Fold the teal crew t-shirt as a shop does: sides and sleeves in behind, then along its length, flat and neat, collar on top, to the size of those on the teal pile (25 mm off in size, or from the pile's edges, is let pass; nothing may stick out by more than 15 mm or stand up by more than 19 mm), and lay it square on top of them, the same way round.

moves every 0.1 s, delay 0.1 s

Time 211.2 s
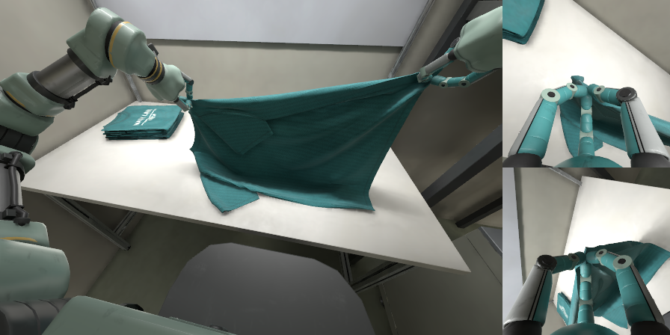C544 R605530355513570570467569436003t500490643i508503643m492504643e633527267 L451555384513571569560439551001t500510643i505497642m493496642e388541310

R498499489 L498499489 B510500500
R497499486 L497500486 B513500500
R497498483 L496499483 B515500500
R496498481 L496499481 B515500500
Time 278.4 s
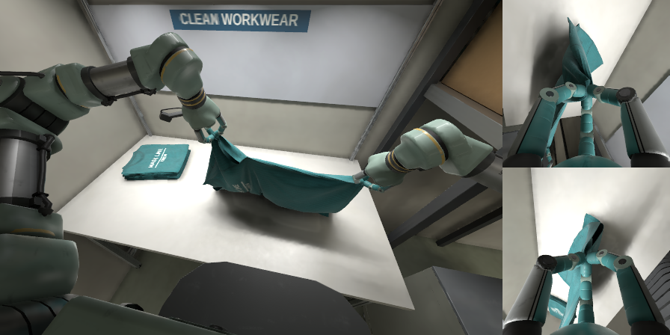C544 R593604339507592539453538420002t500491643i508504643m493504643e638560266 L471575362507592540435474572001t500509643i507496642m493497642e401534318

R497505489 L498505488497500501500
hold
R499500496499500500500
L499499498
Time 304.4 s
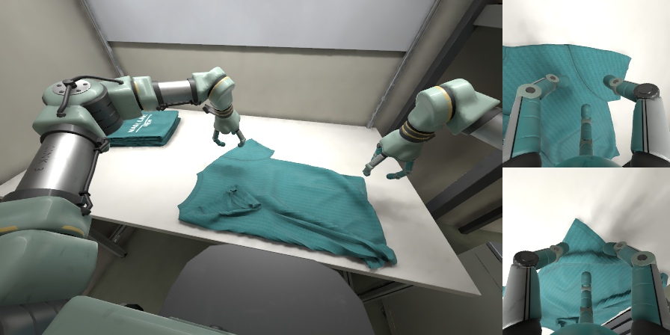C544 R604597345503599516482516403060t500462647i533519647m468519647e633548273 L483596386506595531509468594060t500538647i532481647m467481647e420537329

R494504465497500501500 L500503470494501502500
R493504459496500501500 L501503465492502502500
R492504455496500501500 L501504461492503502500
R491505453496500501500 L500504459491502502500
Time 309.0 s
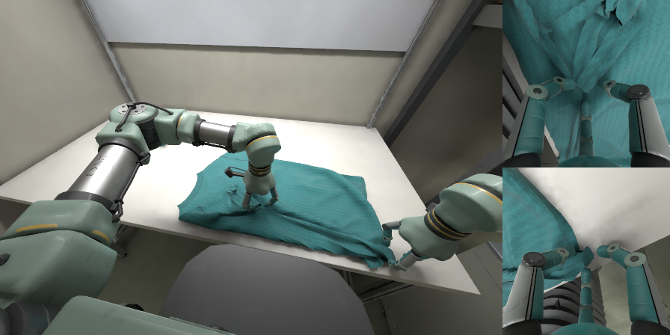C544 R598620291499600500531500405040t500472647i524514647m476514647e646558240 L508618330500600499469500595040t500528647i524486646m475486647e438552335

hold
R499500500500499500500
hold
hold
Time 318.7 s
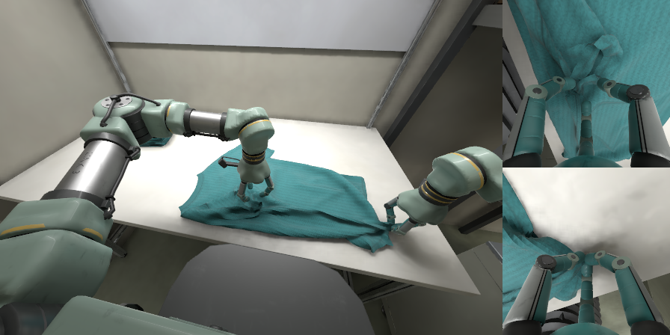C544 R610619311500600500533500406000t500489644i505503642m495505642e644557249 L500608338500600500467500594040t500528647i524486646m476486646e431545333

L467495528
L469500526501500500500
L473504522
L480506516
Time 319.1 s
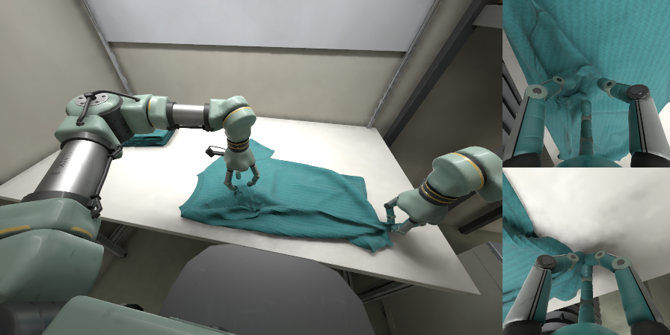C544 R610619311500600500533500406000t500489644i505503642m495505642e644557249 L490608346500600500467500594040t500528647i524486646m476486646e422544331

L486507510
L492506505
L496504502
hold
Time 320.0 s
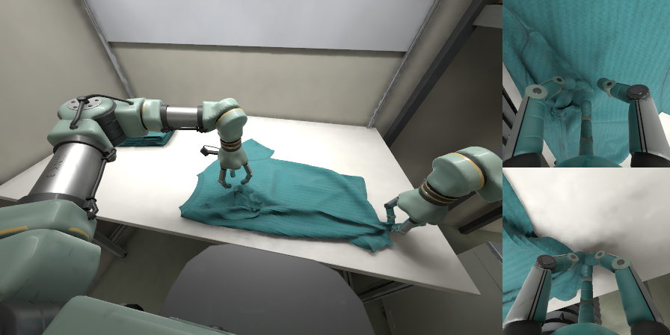C544 R610619311500600500533500406000t500489644i505503642m495505642e644557249 L488611349500600500467500594040t500528647i524486646m476486646e420545330

L502510498
L502513497
L502515497
L502515497
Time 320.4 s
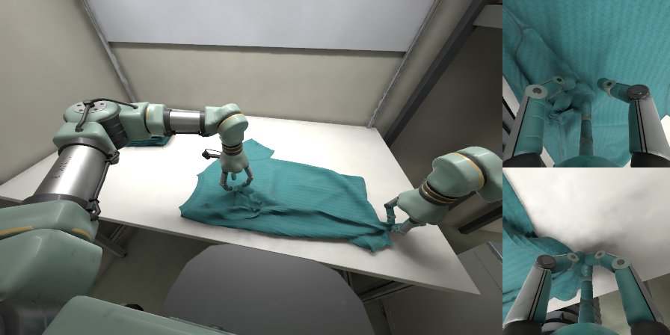C544 R610619311500600500533500406000t500489644i505503642m495505642e644557249 L489615348500600500467500594040t500528647i524486646m476486646e421548331

L502514498
L502511498500500500500
L501507499
L500503499
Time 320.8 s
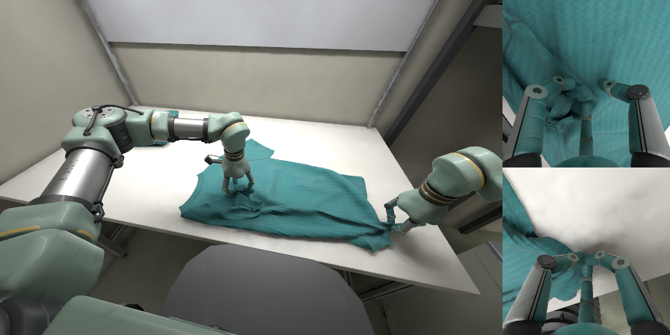C544 R610619311500600500533500406000t500489644i505503642m495505642e644557249 L490620348500600500467500594040t500528647i524486646m476486646e422551331

hold
hold
Lt500495500i496502500m504502500
hold
Li496502500
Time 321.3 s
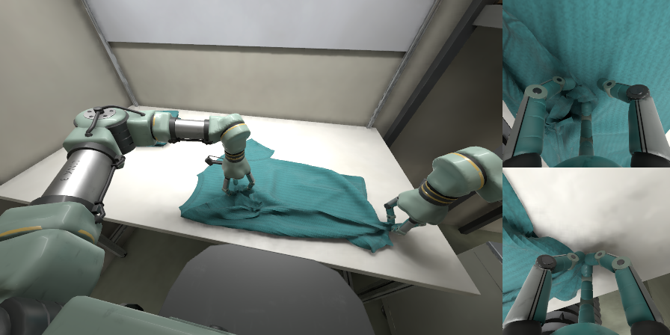C544 R610619311500600500533500406000t500489644i505503642m495505642e644557249 L490620348500600500467500594036t500525647i523487646m477487646e422551331

Lt500494498i493504498m507504498
Lt500497500i498501500m502501500
Lt500496500i496502500m503502500
Lm502501501
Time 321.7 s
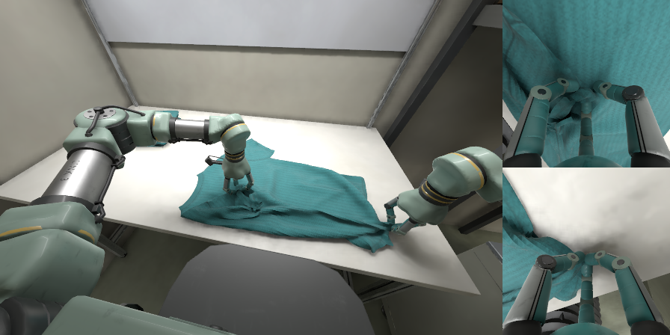C544 R610619311500600500533500406000t500489644i505503642m495505642e644557249 L490620348500600500467500594025t500520646i518490646m482490646e422551331

Lt500490496i487507494m513507494
L499499499t500499500i498501500m502501500
Lt500495498i494503497m506503497
Lt500494498i493504497m507504497
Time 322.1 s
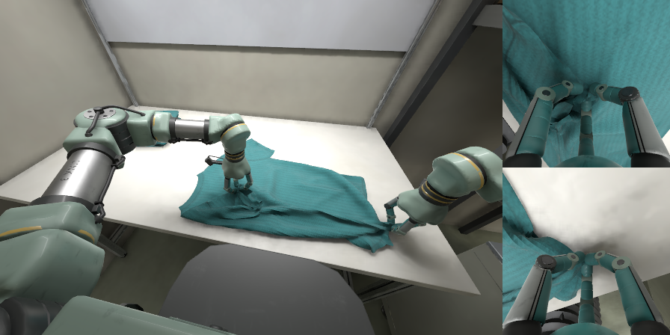C544 R610619311500600500533500406000t500489644i505503642m495505642e644557249 L490620348500600500467500594013t500515645i512493644m488493644e422551331

Lt500494498i493504497m507504497
Lt500489495i486508492m514508492
Lt500480488i476513481m524514481
Lt500476484i471516475m529517475
Lt500476484
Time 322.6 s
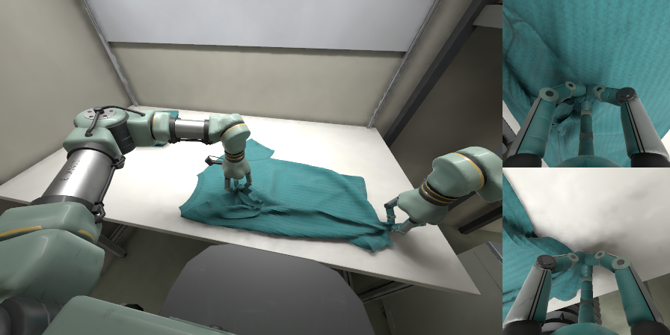C544 R610619311500600500533500406000t500489644i505503642m495505642e644557249 L490620348500600500467500594002t500509644i507496642m492495643e422551331

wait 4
R499497499 L499496499
R499496499 L498493499
R500493499 L497487499
R501490499 L496481499
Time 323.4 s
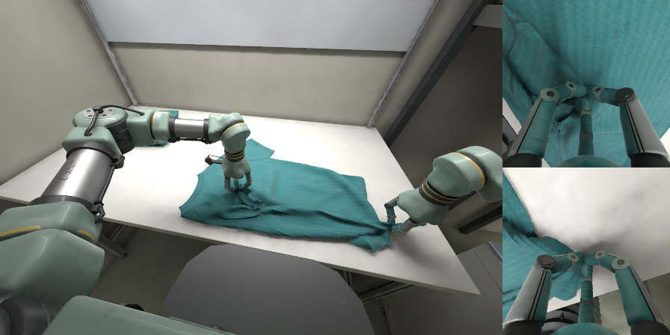C544 R610618311500600500533500406000t500489644i505503642m495505642e644556249 L489619348500600500467500594002t500509644i507496642m492495643e422550331

R501486499 L496473498
R502483498 L495468498
R502481498 L494464498
R502480498 L494463498499500500500
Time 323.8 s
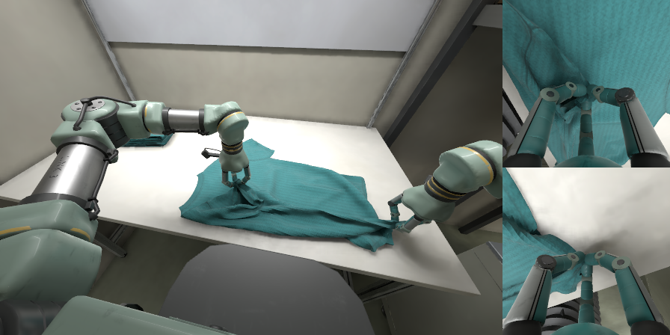C544 R611614310500600500533500406000t500489644i505503642m495505642e645555248 L488609347500600500467500594002t500509643i507496642m492495643e420544330

R502481499 L494462498
R502481499 L494462498
R502481499 L494463498
R502481498 L494464498
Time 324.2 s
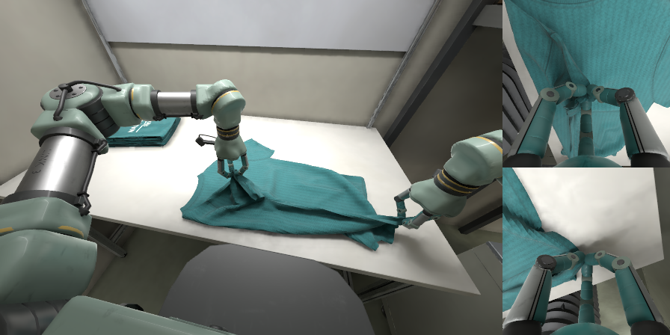C544 R612607310500600500533500406000t500489644i505503642m495505642e645552248 L486596347500600500467500594002t500509643i507496642m492495643e419537328

R502483498 L495468498
R501485498 L495472498
R501489499 L496480499
R500492499 L497486499
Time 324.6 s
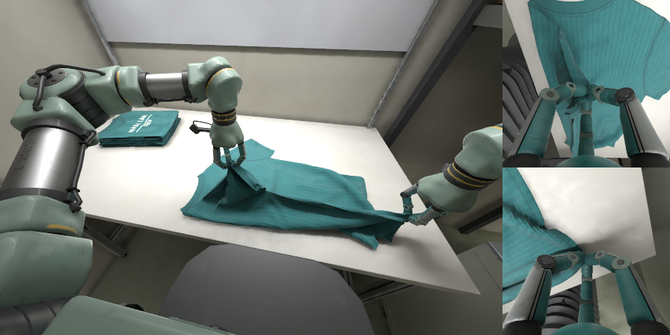C544 R613603310500600500533500406000t500489644i505503642m495505642e645550248 L485587347500600500467500594002t500509643i507496642m492495643e418531327

L498492499
hold
hold
L499499499
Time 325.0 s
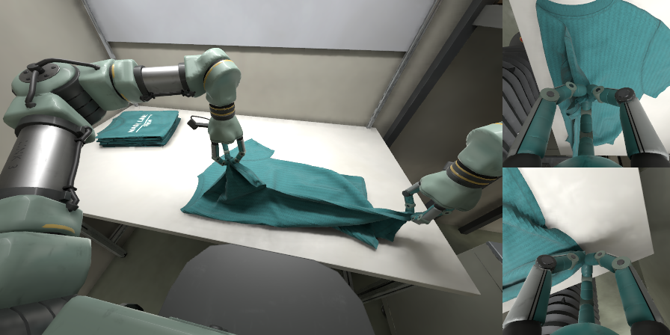C544 R613602310500600500533500406000t500489644i505503642m495505642e645550248 L485586347500600499467500594002t500509643i507496642m492495643e418530326

hold
hold
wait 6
B496500500
B486500500
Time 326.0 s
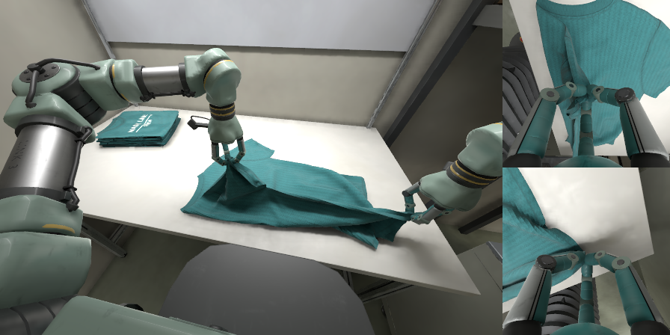C544 R613603310500600500533500406000t500489644i505503642m495505642e645550247 L485586346500600499467501594002t500509643i507496642m492495643e418530326

B471500500
B456500500
B445500500
B439500501
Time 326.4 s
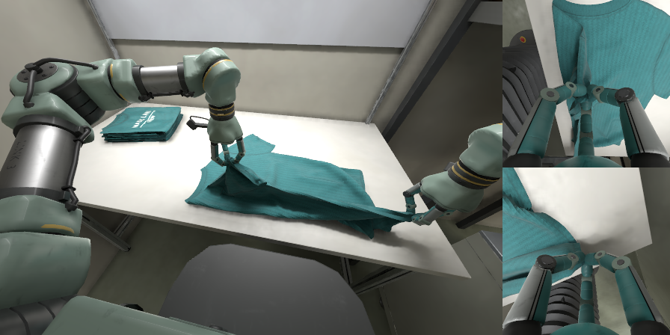C544 R612602309500600500533500406000t500489644i505503642m495505642e645550245 L485586345500600499467500594002t500509643i507496642m492495643e417530325

B439500501
B444500500
B454500500
B468500500
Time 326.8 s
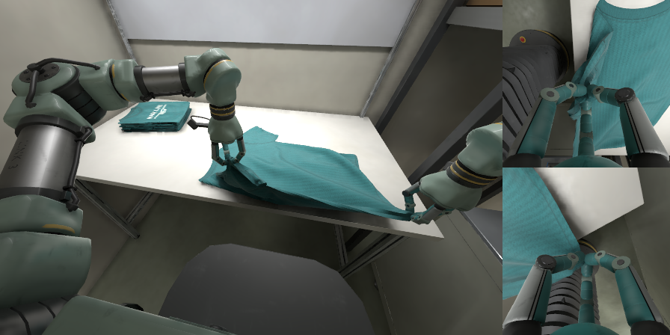C544 R613602311500600500533500406000t500489644i505503642m495505642e645550249 L485586347500600500467500594002t500509643i507496642m492495643e418530328

B484500500
hold
R500500503
hold
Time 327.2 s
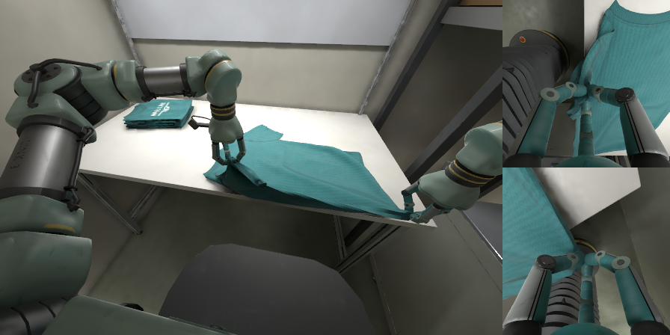C544 R613603310500600499533499406000t500489644i505503642m495505642e645550248 L485587347500600499467501594002t500509643i507496642m492495643e418530326

hold
hold
hold
hold
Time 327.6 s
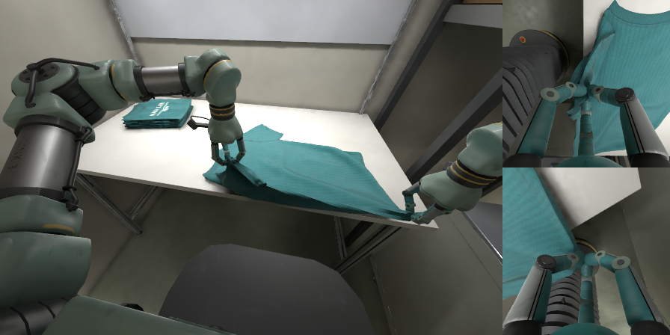C544 R613602310500600500533500406000t500489644i505503642m495505642e645550248 L485586347500600500467500594002t500509643i507496642m492495643e418530327

hold
R499499500
hold
hold
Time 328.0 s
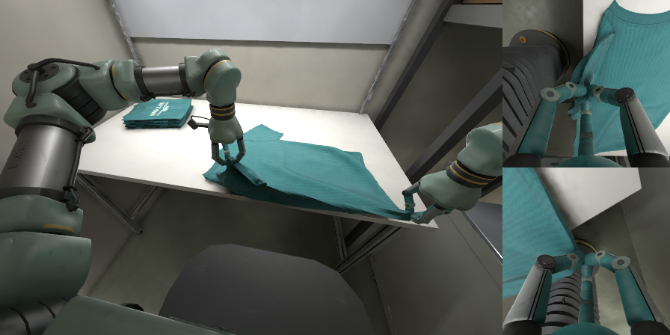C544 R613602310500600500533500406000t500489644i505503642m495505642e645550247 L485586347500600499467501594002t500509643i507496642m492495643e418530326

hold
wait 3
R499500499 L499500496
R499501498 L499502492
R499503497 L498506485501500500500
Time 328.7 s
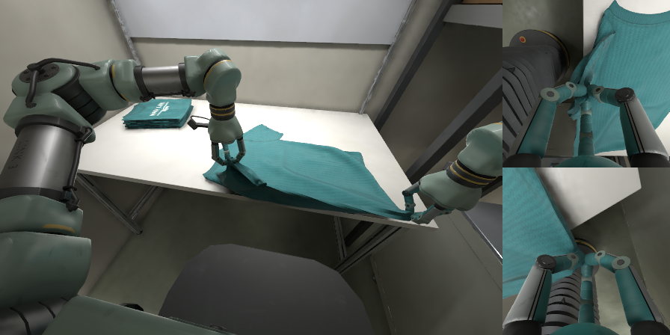C544 R613603310500600500533500406000t500489644i505503642m495505642e645550248 L485586346500600499467500594002t500509643i507496642m492495643e417530326

R499504496 L498510478
R499507495 L498516470
R499509494 L499521464
R499511493 L499526461
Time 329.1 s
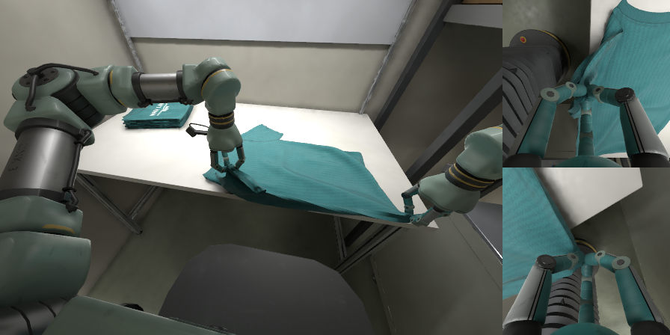C544 R613605309500600500533500406000t500489644i505503642m495505642e645551246 L485591338500600501467499594002t500509643i507496642m492495643e415533326

R499512493 L499529460
R499513493 L499531461
R499514493 L500533463
R499515494 L500536466
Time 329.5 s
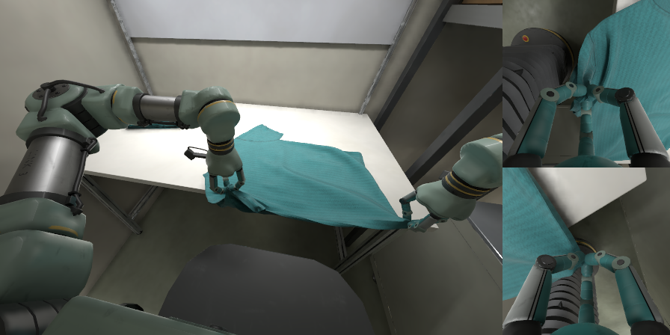C544 R613610307500600500533500406000t500489644i505503642m495505642e646553245 L485602325500600501467499594002t500509643i507496642m492495643e415541328

R500515494 L500538468
R500515494 L500540471
R500514494 L500540474
R499512495 L501536479
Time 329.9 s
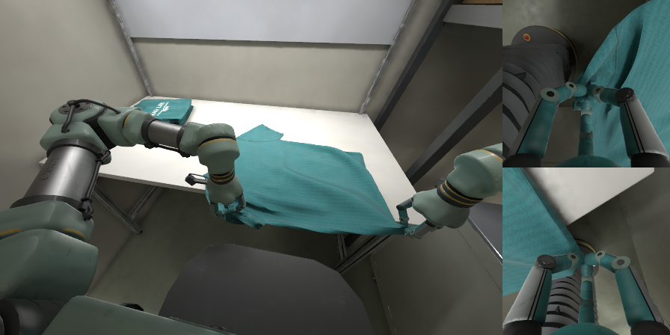C544 R613615305500600500533500406000t500489644i505503642m495505642e646555243 L485613316500600500467499594002t500509643i507496642m492495643e417551330

R499510496 L501530483
R499507498 L500521488
R499504498 L500514492
L499507496
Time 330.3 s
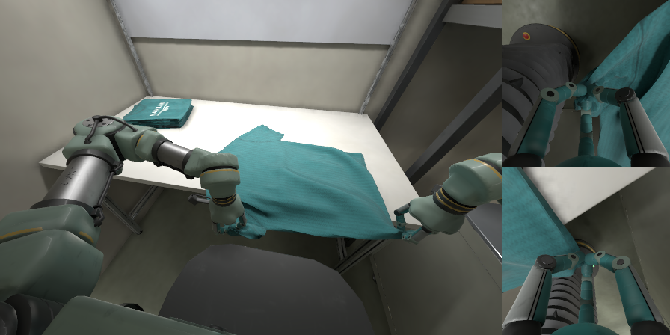C544 R613618304500600500533500406000t500489644i505503642m495505642e646556242 L486623311500600500467500594002t500509643i507496642m492495643e419557330

hold
L499500499
hold
hold
hold
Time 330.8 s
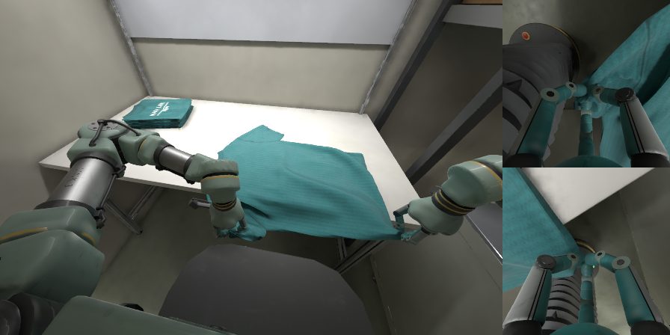C544 R613619304500600500533500406000t500489644i505503642m495505642e646556242 L486625310500600500467500594002t500509643i507496642m492495643e419558330

hold
Rt500522486i477487480m523485480 Lt500480486i475514479m526515478
R499499499501501500500t500510494i489494492m511492492 L499499499500500499500t500491494i487507491m514508491
Rt500489501i512507503m488505503 Lt500513502i510494503m491495502
Rt500476503i526515505m475513505 Lt500526503i523486504m478487504
R499498499500500500500t500473503i530517505m471516505 Lt500529503i526483504m475485504
Rt500483502i519511503m481511503 Lt500518501i519488502m481489502
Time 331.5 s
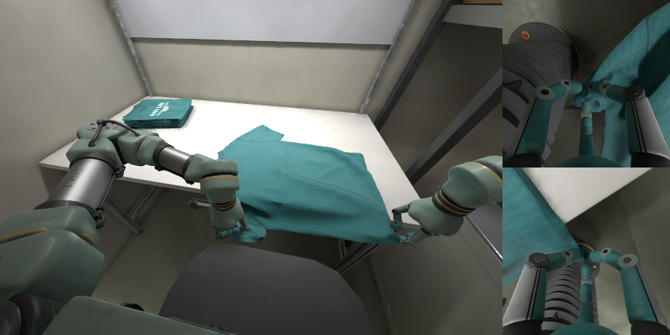C544 R613619304500600501533501405042t500469647i524514646m476514646e646557242 L486625310500600500467500594042t500531646i524486646m476486646e419558330

Rt500495500i507504500m493504500 Lt500505500i507496500m493496500
L499498500t500499500
R499496500 L499495499i499501500m501501500
R499492500t500501500 L499489500t500499500
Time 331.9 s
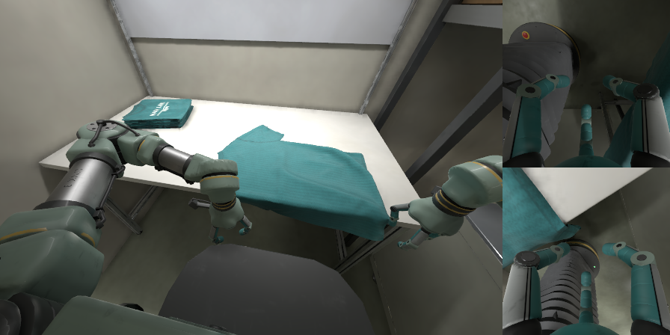C544 R613619304500600500533500405056t500464647i531518646m469518646e646556242 L486624311500600500467500594057t500536646i532482646m468482646e419558330

R499484500 L498480501
R498477500 L497471503
R497471501 L496463505
R496468501 L495458508
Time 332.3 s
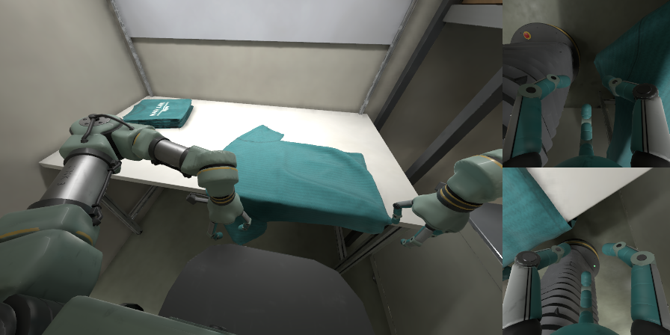C544 R613612305500600501533501405055t500465647i531518646m469518646e646555242 L485615312500600500467500594056t500536646i531482646m469482647e418553330

R495466503 L493455512
R494466503 L491455516
R493468504 L489457519
R493471505 L489461519
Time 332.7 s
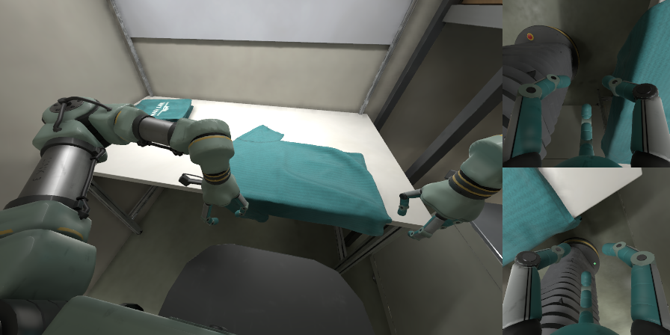C544 R611601306500600501533501405055t500465647i531518646m469518646e646551244 L482600317501600500467500594056t500536646i531482646m469482647e413543327

R494477504 L490470516
R496484503 L493479511
R497491501 L496488506
hold
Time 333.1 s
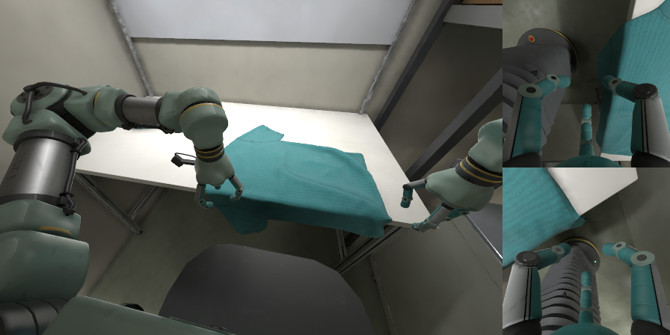C544 R610596307500600500533500406055t500465647i531518646m469518646e645548247 L480594321501600500467500594056t500536646i531482646m469482647e410537325

hold
hold
hold
hold
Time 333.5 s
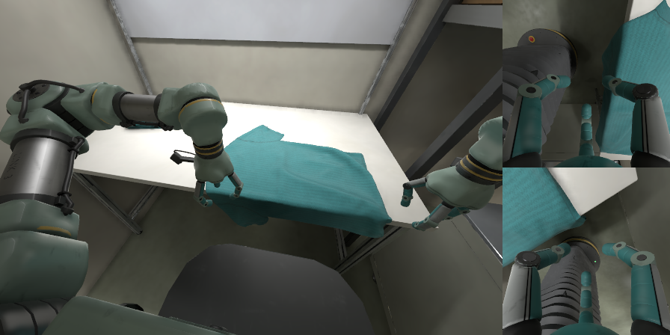C544 R610596307500600500533500406055t500465647i531518646m469518646e645548247 L480594321500600500467500594056t500536646i531482646m469482647e410537325

hold
hold
hold
hold
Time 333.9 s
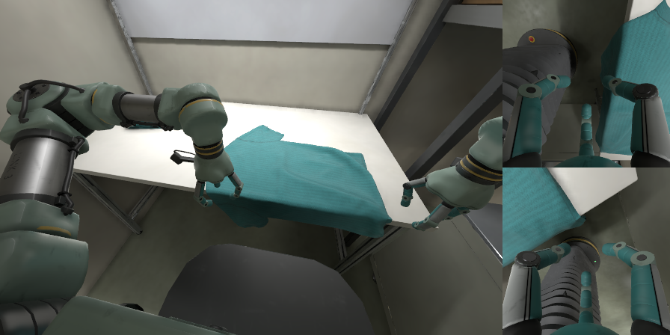C544 R610596307500600500533500406055t500465647i531518646m469518646e645548247 L480594321500600500467500594056t500536646i531482646m469482647e410537325

hold
hold
R499498499
hold
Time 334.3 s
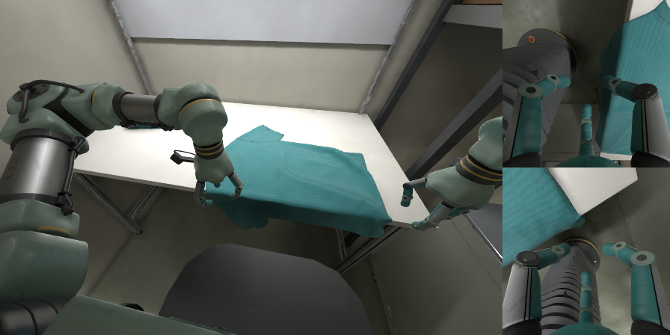C544 R610596307500600500533500405055t500465647i531518646m469518646e645548247 L480594321500600500467500594056t500536646i531482646m469482647e410537325

hold
R499499501500501500500 L499499502500501500500
R498499502500502500500 L499500505t500499500i499500500m501500500
R497500506500504500500 L499500511502501500500
R495500509500506500500 L498501516503501500500
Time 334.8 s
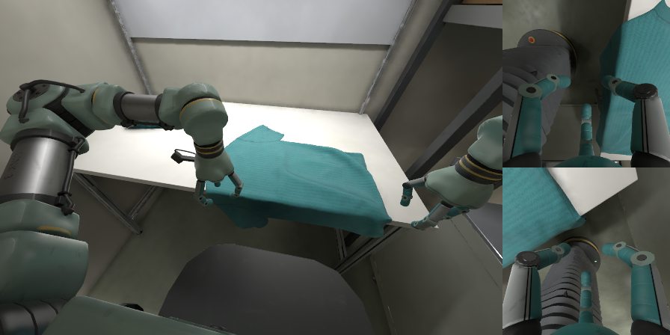C544 R610596308500600500531500405055t500465647i531518646m469518646e645548248 L480594323500600500468500595055t500535646i531482646m469482646e410537325

R494500514500509500500t500504499i496498499m504497499 L498501523504502501500t500496499i495503499m505503499e501493499
R492500517500512500500t500502500i498499500m502499500 L498502530505503501500t500500501i500501500m501500500e503495500
R490501521500515500500t500506499i494496499m507496499 L499503538506504501500t500496499i495503499m505503499e505496501
R489502525500518500500t500501501i499499501m501500501 L499504545507505501500t500499501i500500501m500500501
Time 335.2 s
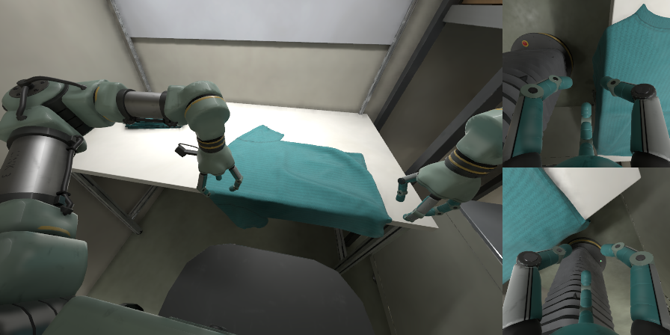C544 R607597315500600500516500401047t500469646i527516646m473515646e643549253 L480595334499600506471494596048t500533646i528484646m473484646e410535325

R488503529500520500500t500503499i496498499m504498499 L498505551508506501500t500496499i495503499m505503499
R487503531500522500500t500508498i491495497m509495497 L498504555509506501500t500499501i500500501m500500501
R486503533501522499500t500501500i500500501m500500501 L498505557510506501500t500496499i495503499m506503499
R486503533501523499500t500499501i501501501m499501501 L499505558510506502500t500501500i501499500m499500500
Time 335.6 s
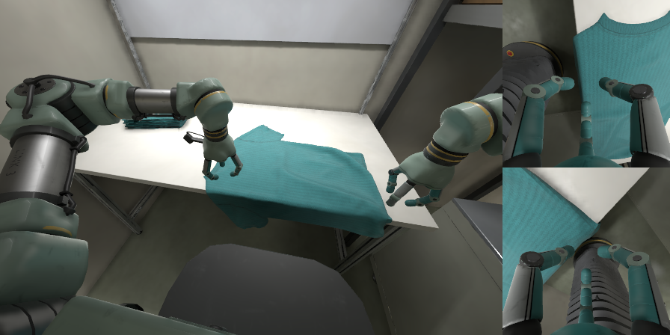C544 R604598324500600500495500400035t500474645i522513644m478513645e639550263 L480596350499599514477486596044t500530646i526485646m475485646e412535325

R486503533501523500500i503502502m496502502 L499505558510506502500t500497499i496502499m504503499
R487503533500523500500t500499500m500500501 L498505559510506502500t500501501i501499501m499500501
R486503533500523500500t500504499i495497499m505497499 L498505559510506501500t500496499i495503499m505503499
R486503533500523500500t500503500i498499500m502499500 L498505559510506501500t500498501i499500501m500500501
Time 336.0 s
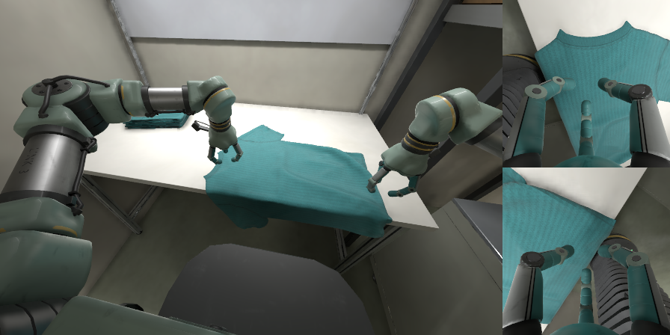C544 R599600336500600499465499406038t500472646i523514646m477513646e633551274 L479599373498597526485474595038t500528646i523487646m478487646e416537327

R486503533501523500500t500506499i493496498m508495497 L498505559510506501500t500496499i495503499m505503499
R487503533501523500500t500501501i500500501m500500501 L499505558510506501500t500491498i490506496m511506496
R487503533501522499500t500503499i496497499m505497499 L499505558510506501500t500498499i498501499m502501499
R487503533500522499500t500499501i502501501m497502501 L499505557510506501500t500502501i503498501m496498501
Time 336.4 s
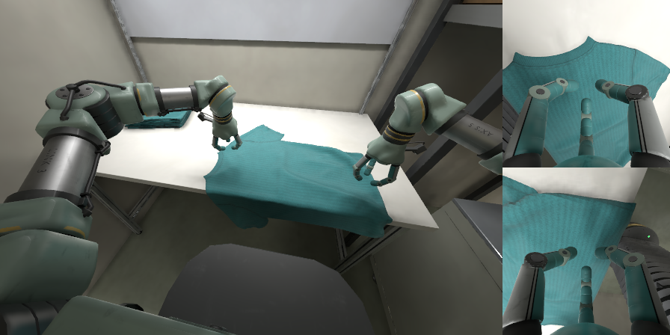C544 R595601346500600500445500417032t500475646i521512646m480512646e626553283 L479601391499594535491465593023t500522645i516490644m484491644e422540330

R487503531500521500500 L498505555510506502500
R488502529500520500500t500498501 L499504551510505501500i504498502
R490502525501518500500 L499503545509504501500
R491501522501516500500 L500502538507504501500
